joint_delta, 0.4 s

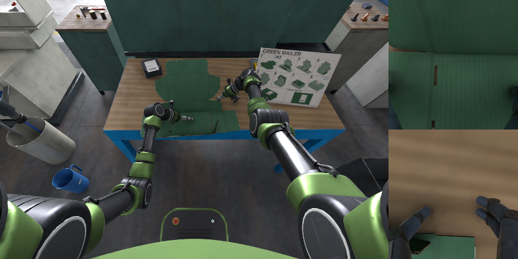R joints 5 53 29 40 -81 62, 780 -203 845, 28 1 -96, 19 -98 5, 79, tips 0 -49 146, 12 48 147, -12 47 147. L joints -5 15 86 38 -75 84, 653 114 820, 44 2 -90, 1 -100 -2, 126, tips 0 103 127, 12 -103 129, -12 -103 128. Torso joints 606. Base. Head 0 58. Camera 99 -1 1598, 53 0 -85, 0 -100 0

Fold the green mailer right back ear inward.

R520399705561378569501t500500500i500500500m500500500 L506499476520512480500t500497502i500501500m500517511 T499 B500500500 E500500
